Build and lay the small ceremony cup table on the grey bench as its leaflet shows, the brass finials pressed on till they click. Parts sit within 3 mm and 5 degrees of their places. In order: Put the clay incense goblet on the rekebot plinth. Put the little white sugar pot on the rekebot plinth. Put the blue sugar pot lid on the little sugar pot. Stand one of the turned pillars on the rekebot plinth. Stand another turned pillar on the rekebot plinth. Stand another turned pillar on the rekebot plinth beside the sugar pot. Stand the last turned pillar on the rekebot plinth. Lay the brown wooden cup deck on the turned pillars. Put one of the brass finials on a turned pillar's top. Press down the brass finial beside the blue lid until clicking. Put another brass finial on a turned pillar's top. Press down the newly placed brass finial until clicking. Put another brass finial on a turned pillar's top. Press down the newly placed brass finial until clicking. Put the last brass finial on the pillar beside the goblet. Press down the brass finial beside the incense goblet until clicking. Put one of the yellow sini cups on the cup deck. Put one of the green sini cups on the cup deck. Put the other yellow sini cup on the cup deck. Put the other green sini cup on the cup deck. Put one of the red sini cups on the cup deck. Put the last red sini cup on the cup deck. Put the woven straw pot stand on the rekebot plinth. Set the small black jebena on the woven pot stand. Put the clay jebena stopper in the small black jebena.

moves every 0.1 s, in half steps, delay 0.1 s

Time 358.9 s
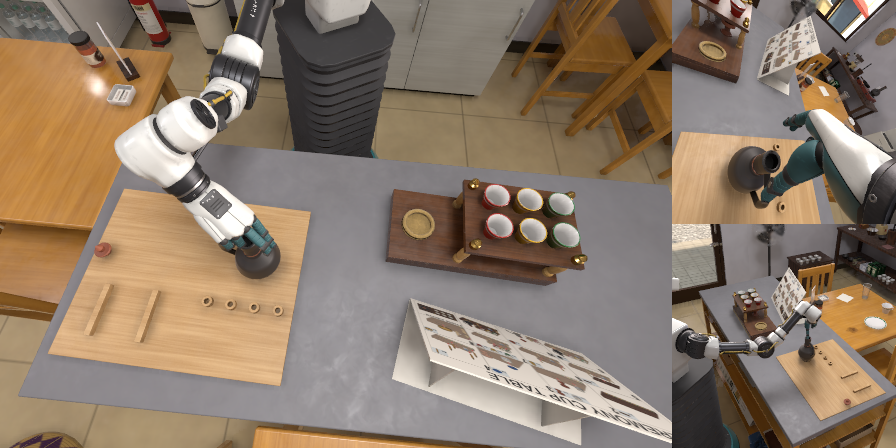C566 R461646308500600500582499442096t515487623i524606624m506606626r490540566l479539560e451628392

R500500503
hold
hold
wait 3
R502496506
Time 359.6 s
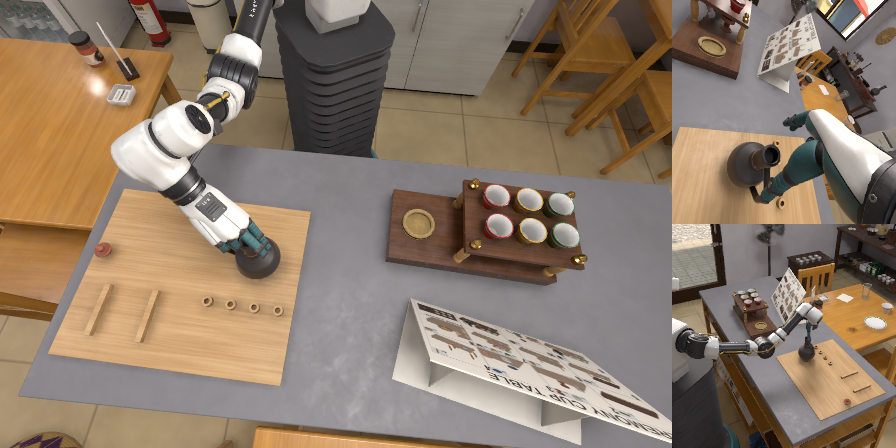C566 R460646308500600500581500442096t515487623i524606624m506606626r490540566l479539560e451628392

hold
hold
hold
R501516502t500510502i500495501m500494500
R503538500t500516502i500488501m500488500
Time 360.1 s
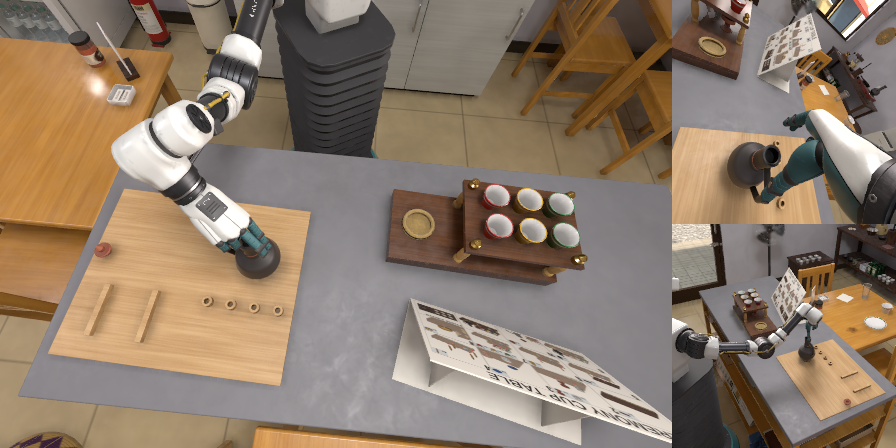C566 R460646308500600500581500442096t515488623i524605624m506606626r490540566l479539560e450629393

R503548500i500487501m500489500
R503538503500500500500i500489500m500489500
R501520504i500489500m500488500
Rt500502498i500490500m500488500
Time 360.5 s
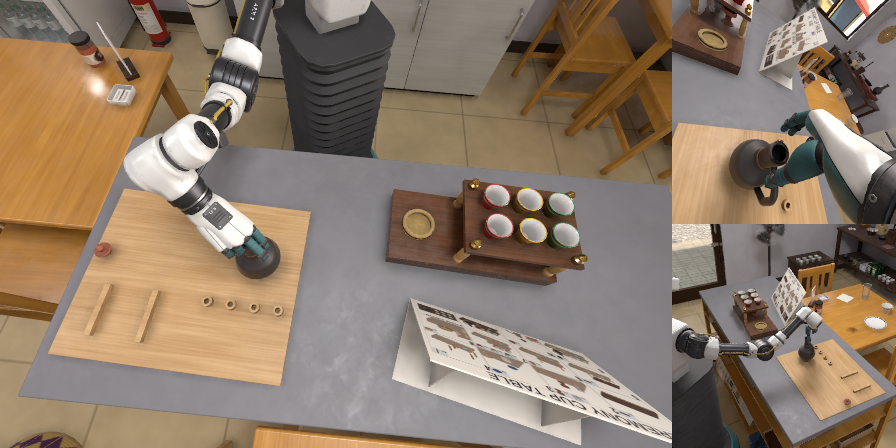C566 R461655308500600500582500442069t515504625i524588626m506589626r490540566l479539560e450633394

Rt500508500i500497500m500495500
Rt500509500i500496500m500495500
Rt500502500
Rt500502500
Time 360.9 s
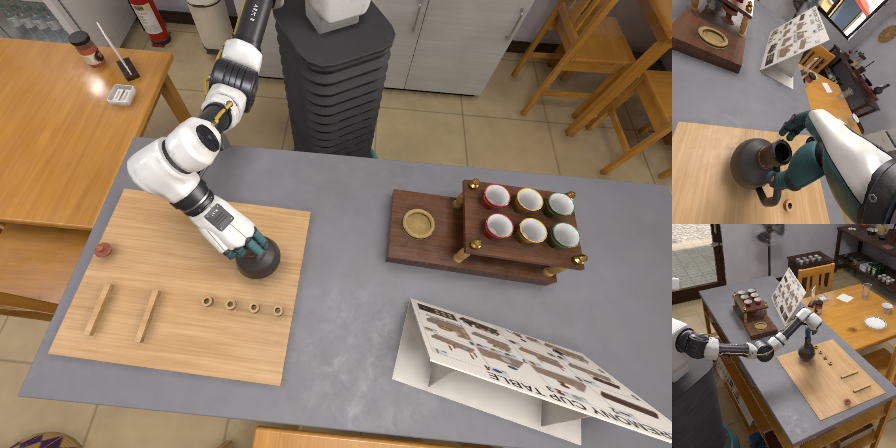C566 R461655308500600500581500442055t515512625i524582626m506582626r490540566l479539560e450633394

Rm500498499
Rt500501500i500497500m500497500
Rt500504500i500494500m500495500
Rm500495500
Rt500504500i500494500m500495500
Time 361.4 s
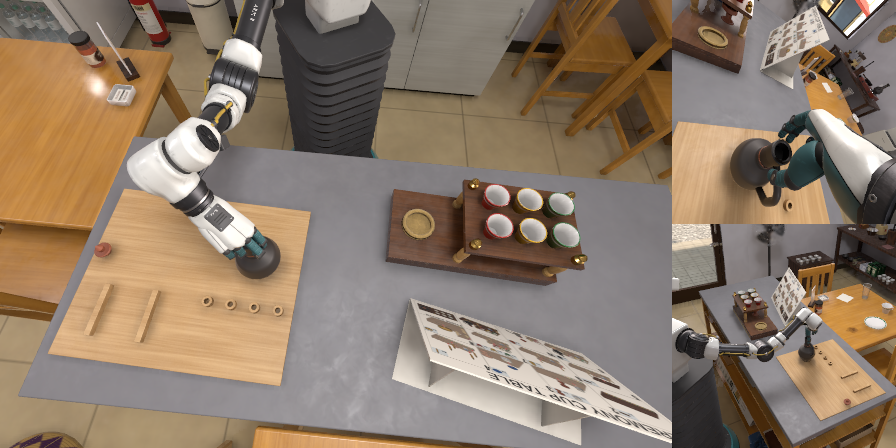C566 R461655308500600500581500442046t515514625i524575626m506575625r490540566l479539560e450633394

Rt500505500i500493500m500495500
Ri500493500m500495500
Rt500505500i500496500m500495500
Rt500506499i500500499m500495500
